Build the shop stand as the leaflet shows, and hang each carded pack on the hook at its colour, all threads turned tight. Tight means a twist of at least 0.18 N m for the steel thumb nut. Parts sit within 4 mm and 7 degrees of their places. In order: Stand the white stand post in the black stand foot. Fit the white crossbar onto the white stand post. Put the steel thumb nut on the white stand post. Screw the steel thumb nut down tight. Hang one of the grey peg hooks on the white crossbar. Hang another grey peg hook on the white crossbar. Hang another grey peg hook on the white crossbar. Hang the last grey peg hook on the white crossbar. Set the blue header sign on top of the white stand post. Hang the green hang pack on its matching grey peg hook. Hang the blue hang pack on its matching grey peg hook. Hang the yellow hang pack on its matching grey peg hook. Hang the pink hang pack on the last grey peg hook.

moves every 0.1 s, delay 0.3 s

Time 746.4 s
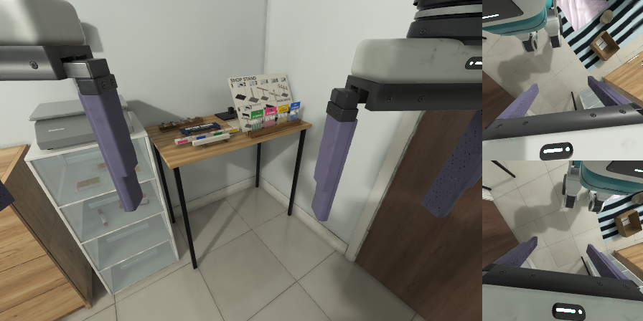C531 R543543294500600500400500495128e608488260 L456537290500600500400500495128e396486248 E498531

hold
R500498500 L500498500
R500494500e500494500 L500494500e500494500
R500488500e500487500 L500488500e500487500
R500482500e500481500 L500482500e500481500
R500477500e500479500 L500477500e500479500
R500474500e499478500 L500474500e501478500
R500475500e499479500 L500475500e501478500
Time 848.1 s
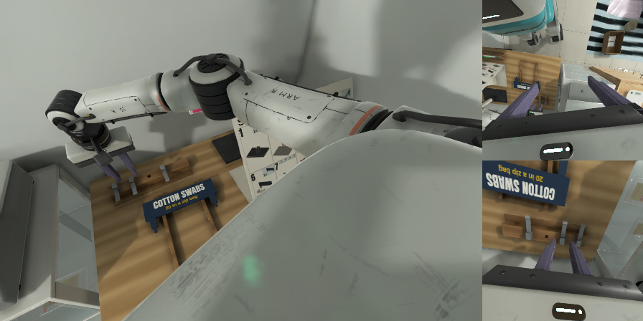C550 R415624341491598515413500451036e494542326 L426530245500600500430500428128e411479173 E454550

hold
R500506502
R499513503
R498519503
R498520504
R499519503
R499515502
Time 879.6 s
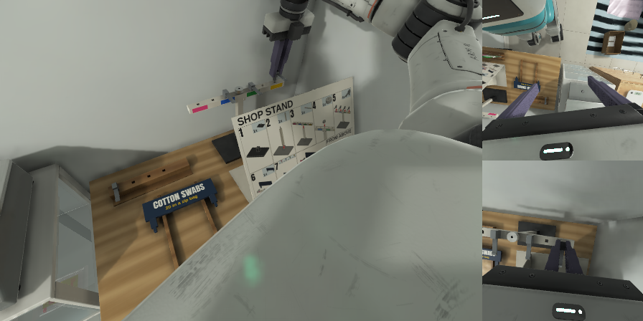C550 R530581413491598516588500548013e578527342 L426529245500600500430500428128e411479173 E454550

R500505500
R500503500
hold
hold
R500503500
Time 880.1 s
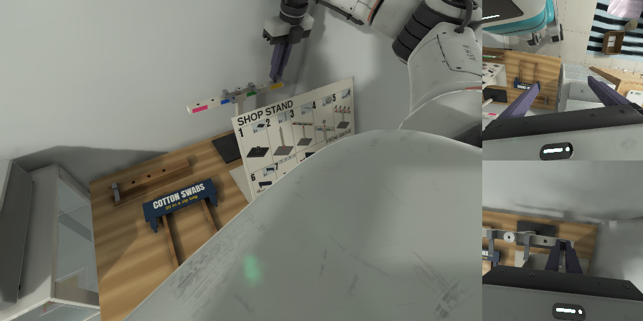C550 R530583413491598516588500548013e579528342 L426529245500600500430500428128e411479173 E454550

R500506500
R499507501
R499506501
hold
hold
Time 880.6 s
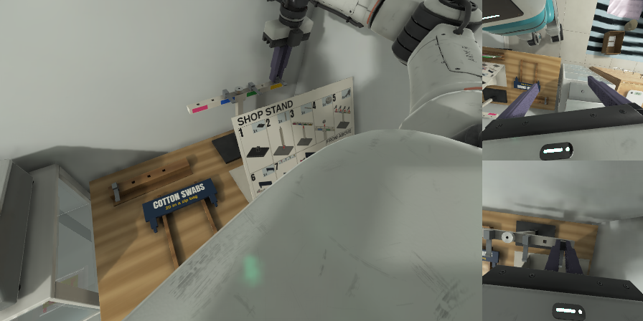C550 R530585413491598515588500548013e579528342 L426529245500600500430500428128e411479173 E454550

hold
R500501500500500500515
hold
hold
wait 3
R500496500
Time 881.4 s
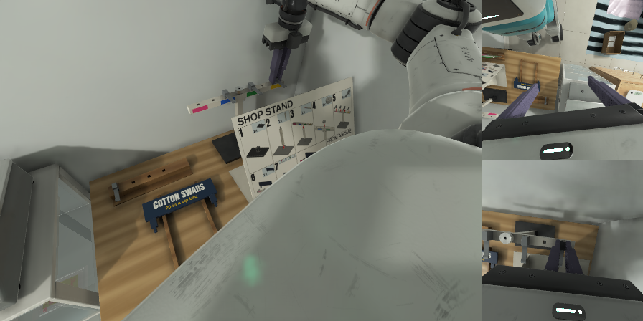C550 R530586413491598516588500548028e579528342 L426529245500600500430500428128e411479173 E454550

R500489500
R497483498501499500500
R493480493501496500500
R485480486503489499508
R475483478505480498500
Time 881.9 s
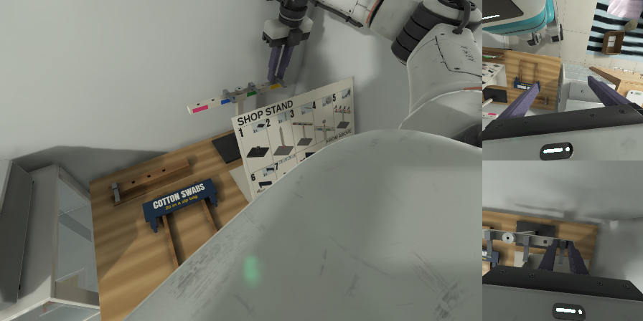C550 R530582413491598516588500548028e579528342 L426529245500600500430500428128e411479173 E454550

R468487474506473497500
R466492472507470496500
R465495472507469495500e499495500
R464497472506470495500
R462499472506471495500
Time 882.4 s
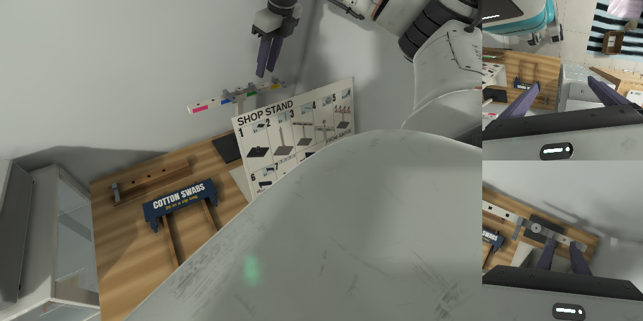C550 R516574402488597522563490577036e581527341 L426529245500600500430500428128e411479173 E454550

R462502471506472494500
R461504471506473494500
R460505472506473494500
R460507472506474494500
R460509472506475494500e475492506
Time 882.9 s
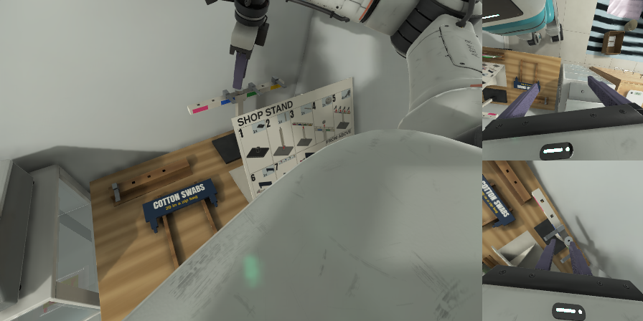C550 R496575386486595527512475596036e575525343 L426530245500600500430500428128e411479173 E454550

R459511472505475494500e472493506
R459511472505476494500
R459513473505476494500
R460515474505476493500
R460517475505476493500
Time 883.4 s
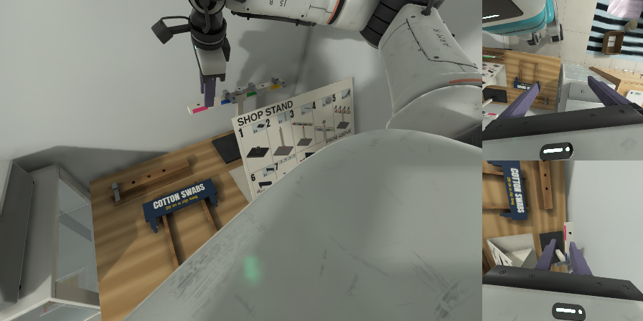C550 R474579371483594530464466587036e560522347 L426530245500600500430500428128e411479173 E454550

R459518476505476493500
R460519476505476493500
R460521477505476493500e457501494
R460522478505476493500
R461522478505476492500
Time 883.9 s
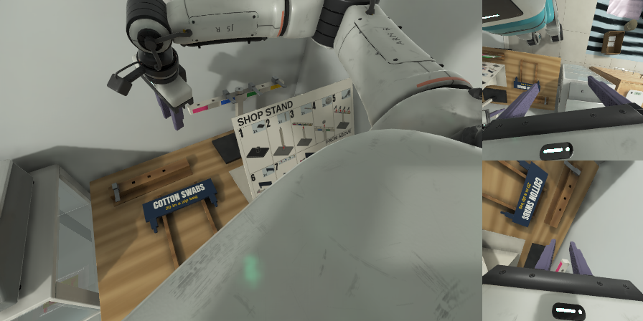C550 R452589357483593532425467557036e538523347 L426530245500600500430500428128e411479173 E454550

R462524479505475492500
R462525480504475492500
R463526481504474492500
R464527482505473491500
R465528484505473491500
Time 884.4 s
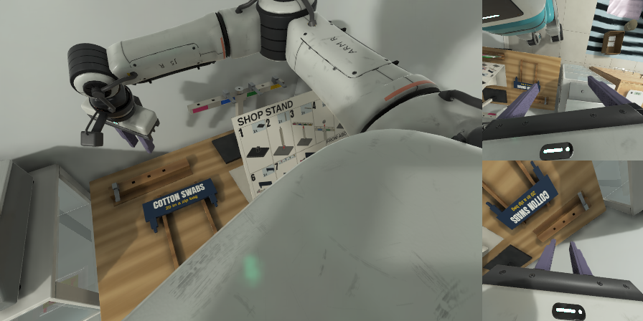C550 R431601345483593532404477514036e515526340 L426530245500600500430500428128e411479173 E454550

R465529485504473491500
R468528487503475492500
R472527488503479494500
R479522492502485496500
R486515496501492498500
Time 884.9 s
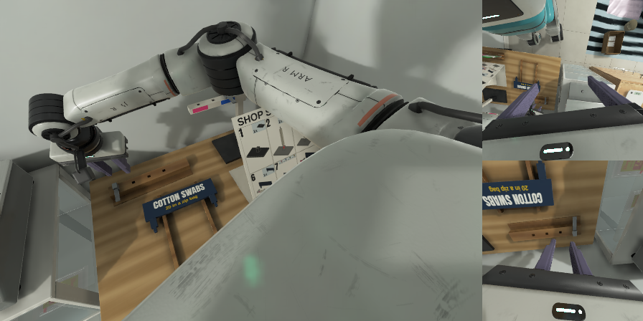C550 R412617336484594530407495464036e495535327 L426530245500600500430500428128e411479173 E454550

R492508500501497499500
R497504500
hold
R501500500500500501500
hold
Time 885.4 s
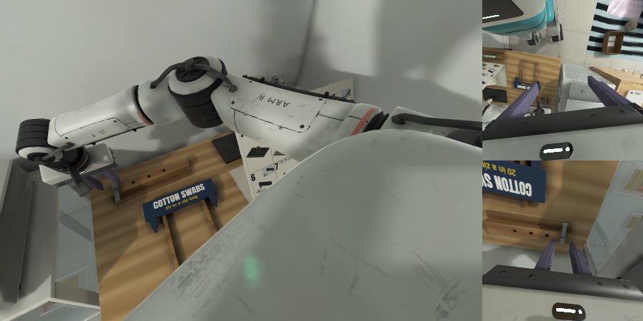C550 R405624334484594530413501451036e488541319 L426530245500600500430500428128e411479173 E454550

R500499501
hold
hold
hold
R499506502
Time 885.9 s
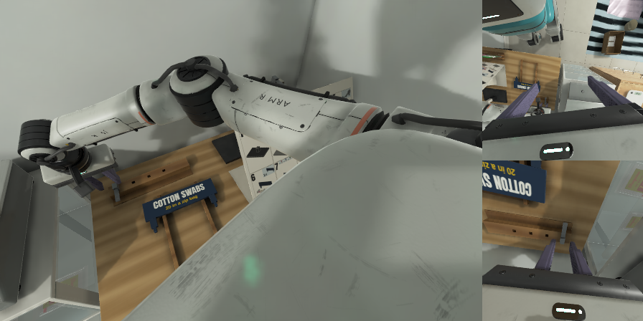C550 R405624334483594530413500451036e489541320 L426530245500600500430500428128e411479173 E454550

R498513505
R497518506500501500500
R496519506
R497517506
R498515505
R498508502
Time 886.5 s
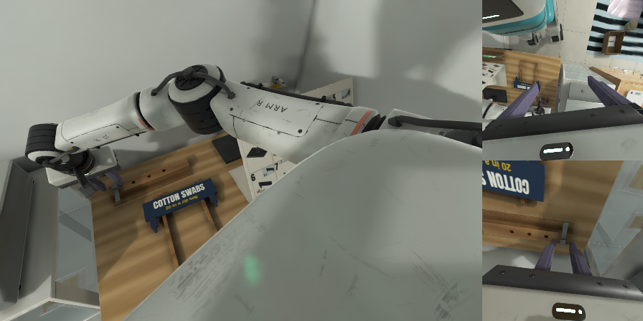C550 R404630336483594530412500452036e487546317 L426530245500600500430500428128e411479173 E454550

R499503501
hold
R500500500500500500464
hold
hold
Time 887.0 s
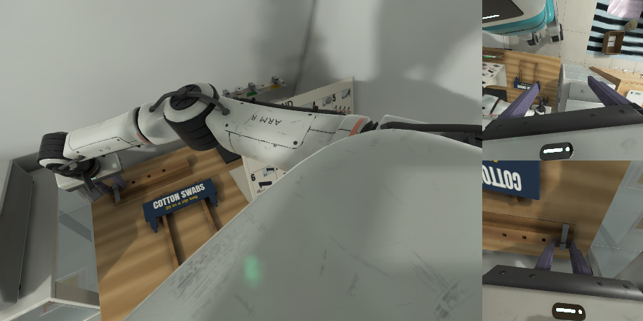C550 R403635338483594530412500452036e486549315 L426530245500600500430500428128e411479173 E454550

hold
hold
hold
hold
hold
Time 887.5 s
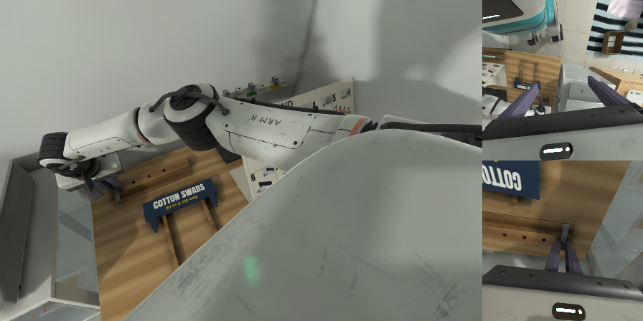C550 R403635338483594530412500452013e486549315 L426530245500600500430500428128e411479173 E454550

R500493500
R500485500
R503478504
R508473508
R515465514499500500500
R521460519498500500500
R526458522498500501500
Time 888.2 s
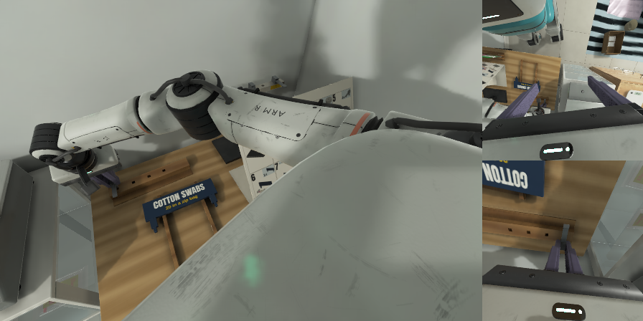C550 R404626339483594530412500452013e488543320 L426530245500600500430500428128e411479173 E454550

R528460522
R531463523499500500500
R532464523
R534466524
R536469524
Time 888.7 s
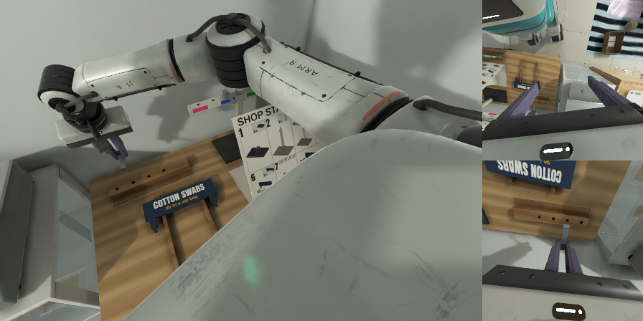C550 R418604351481594528413497451013e505529335 L426530245500600500430500428128e411479173 E454550

R538471525
R540473525
R541476525
R543479525500501499500
R545483525e540492505
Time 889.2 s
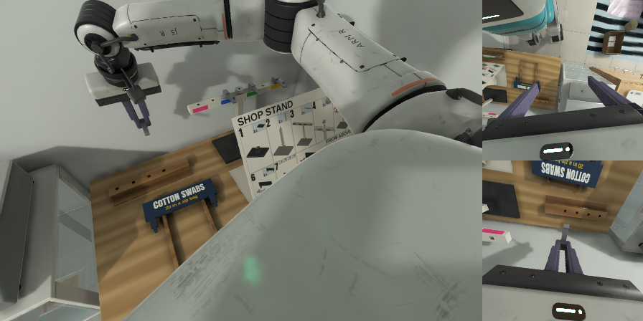C550 R438587364481594528413497451013e526521344 L426530245500600500430500428128e411479173 E454550

R545486524501500499500
R542491521501500498500
R536496517501501498500
R524500512
R514502507
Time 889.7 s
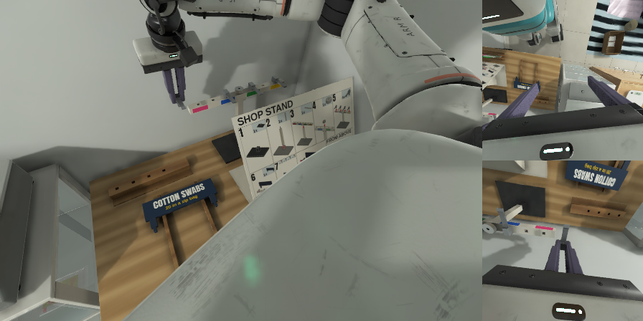C550 R462579377482594529412499452013e548518347 L426529245500600500430500428128e411479173 E454550

R506502503
R502502501
hold
R500500500
hold
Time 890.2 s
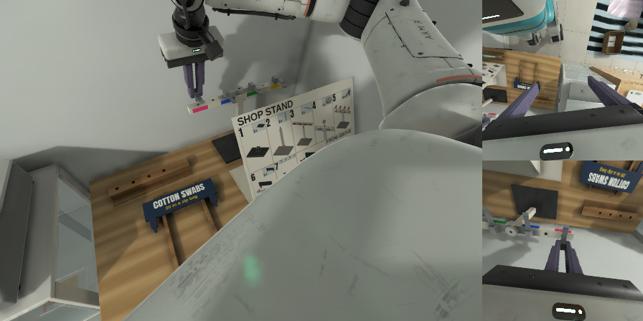C550 R469579381484594530412500452013e554519347 L426529245500600500430500428128e411479173 E454550

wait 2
R501501500500499500500
R502502500
R502504500
R501506500
R500508500
R500508500
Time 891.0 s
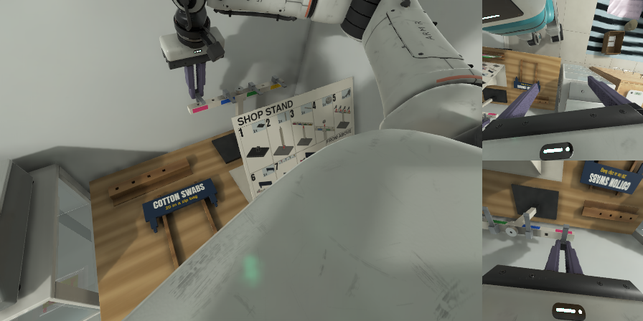C550 R470580381483594529412500452013e555520347 L426529245500600500430500428128e411479173 E454550

R500505500
hold
hold
R502498500
R502493500
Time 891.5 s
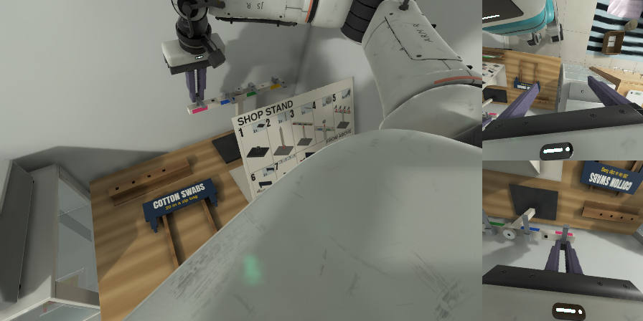C550 R469582381483594530412499452013e555521347 L426530245500600500430500428128e411479173 E454550

R500490500
R499491500
R499495500
hold
hold
hold
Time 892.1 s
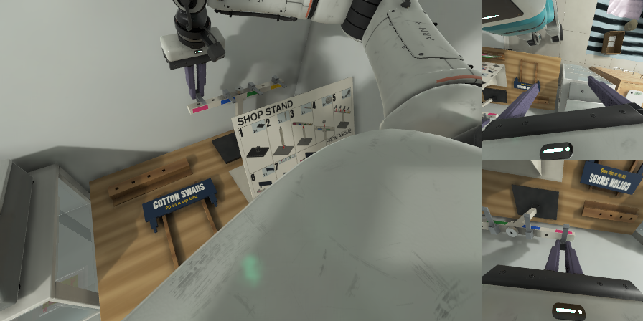C550 R470579381483594529412500452013e555519347 L426529245500600500430500428128e411479173 E454550

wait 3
R500501500
R500503500
R500506500
R500508500
R500508500
R500507500
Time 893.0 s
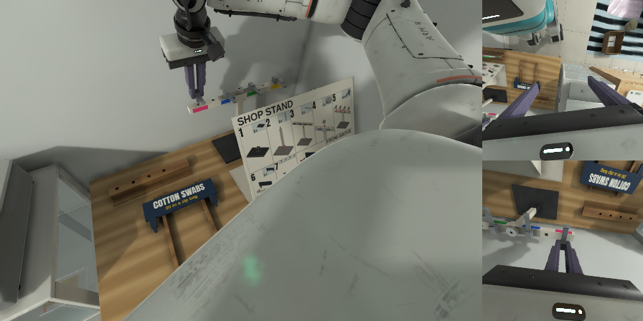C550 R470580380483594529412500452013e555520347 L426529245500600500430500428128e411479173 E454550

hold
R501503500
hold
hold
R501499501
R501496501
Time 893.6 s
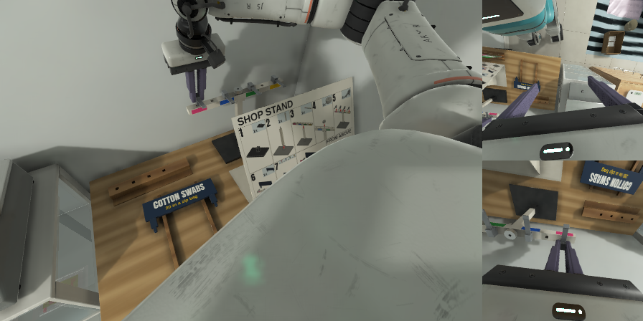C550 R469582381483594530412499452013e555521347 L426530245500600500430500428128e411479173 E454550

R500494500
R499493500
hold
hold
R501500500
hold
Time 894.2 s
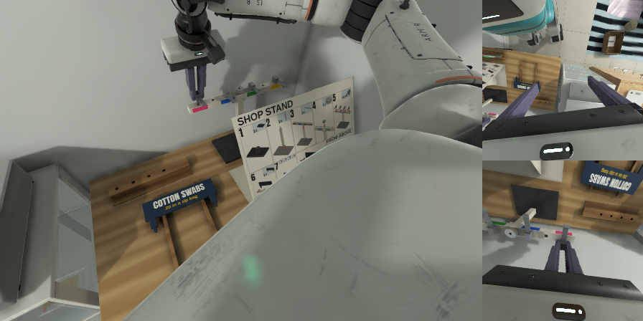C550 R470580381483594529412500452013e555520347 L426529245500600500430500428128e411479173 E454550

hold
R500502500
R501504500
R501507500
R500508500
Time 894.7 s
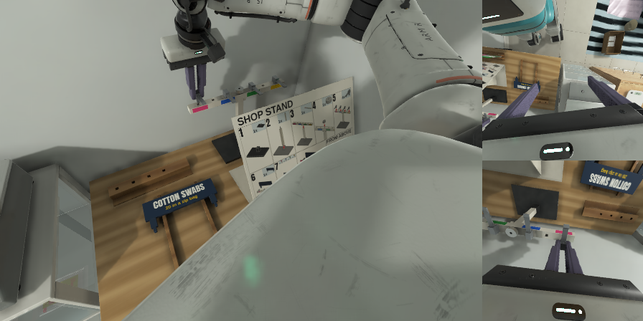C550 R470580381483594529412500452013e555520347 L426529245500600500430500428128e411479173 E454550

hold
R500503500
hold
hold
R501499500
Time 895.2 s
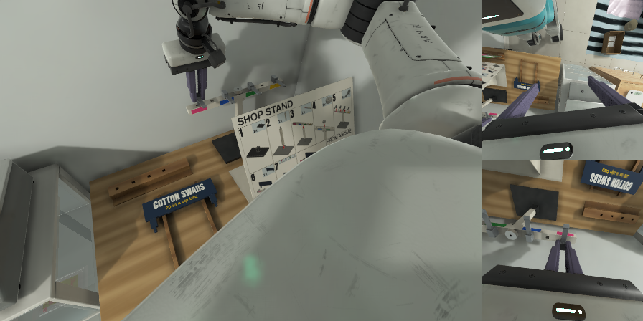C550 R470582381483594530412500452013e555521347 L426530245500600500430500428128e411479173 E454550

R501496500
R500494500
R499493500
hold
hold
hold
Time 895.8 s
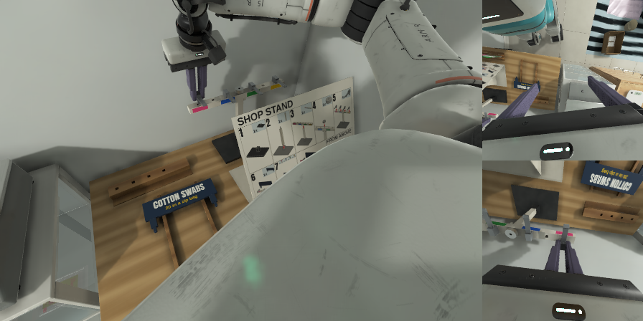C550 R470580381483594529412500452013e555520347 L426529245500600500430500428128e411479173 E454550

R499501500
R499502499
R499504499
R499505500e499498500
R500506500
R500505500
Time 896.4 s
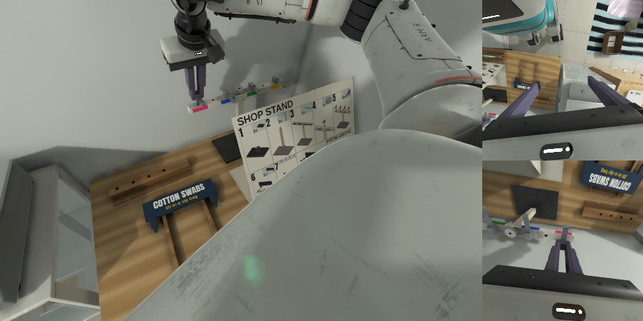C550 R470581380483594529412500452013e555521347 L426529245500600500430500428128e411479173 E454550

hold
hold
hold
R501499501
R501496501
R500494500
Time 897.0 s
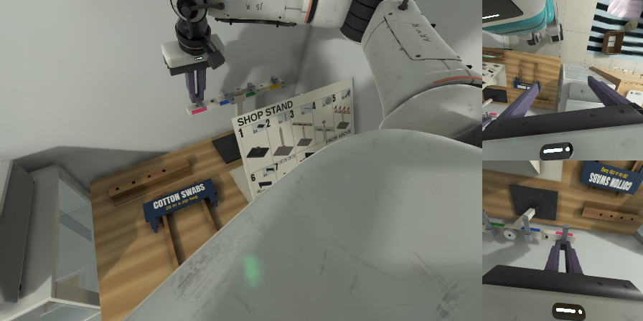C550 R469583380483594530412499452013e555521347 L426530245500600500430500428128e411479173 E454550

R500493499
hold
hold
hold
R500502501
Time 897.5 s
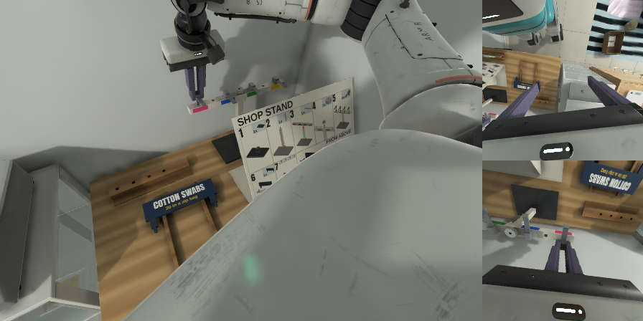C550 R470580380483594529412500452013e555520347 L426530245500600500430500428128e411479173 E454550

R500504502
R500507502
R500508501
R500505500
hold
hold
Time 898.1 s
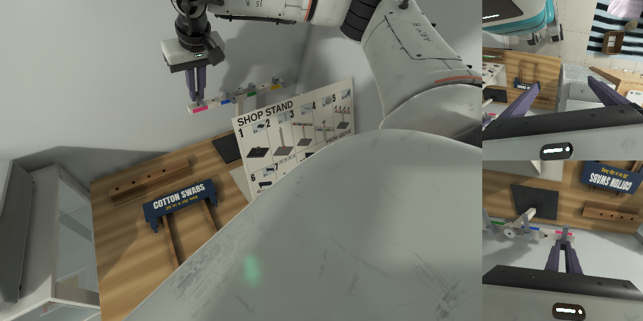C550 R470582381483594529412500452013e555521347 L426530245500600500430500428128e411479173 E454550

R500503500
R500506500
R500507500
R500506500
hold
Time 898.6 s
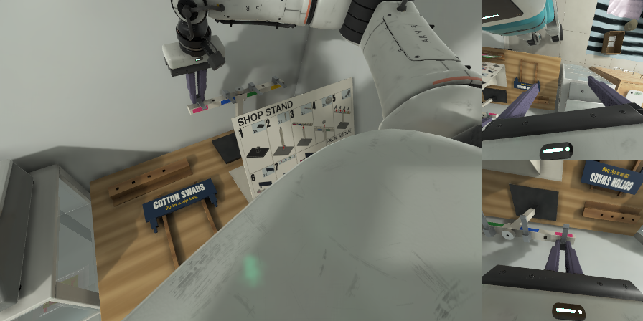C550 R470585381484594529412500452013e555521347 L426530245500600500430500428128e411479173 E454550

R500501500
hold
hold
R500500500500500500515 L501504504501502499460
L501510508501505499460
L502517514502509498460
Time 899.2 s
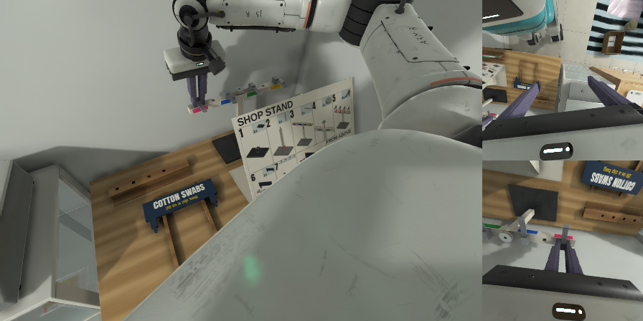C550 R470586381483594529412500452013e555522347 L426530245500600500430500428128e411479173 E454550

L503522519503513497469
L504524522505516497500
L504524523505517497500
L504525522505517497500e490511512
L505526523506517497500e491512512
